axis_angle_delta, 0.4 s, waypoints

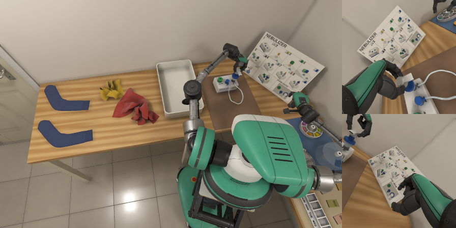R 537 -245 1032, 44 -1 -90, 89 17 43, 25, tips 15 19 124, 15 74 125, 6 44 74, -10 40 66, -21 39 59. L 675 83 1038, 0 -3 -100, -59 81 -2, 24, tips 15 -27 124, 23 -66 125, 6 -67 125, -10 -43 56, -22 -41 51. Base. Camera -266 262 1997, 46 13 -88, 29 -96 1

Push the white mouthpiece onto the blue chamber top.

right position: 0.0 0.0 0.0; gripper: 2.5; thumb: 0.0 0.0 0.0; index: 0.0 0.0 0.0; middle: 0.0 0.0 0.0; ring: 0.0 0.0 0.0; little: 0.0 0.0 0.0
left position: 0.0 0.0 -1.1; rotation: 0.71 0.15 -0.68 0.3; gripper: 1.0; thumb: 0.2 -1.7 -0.5; index: -0.1 0.9 -0.2; middle: 0.0 0.7 -0.3; ring: 0.0 0.1 0.0; little: 0.0 0.0 0.0
base: 0.0 0.0 0.0
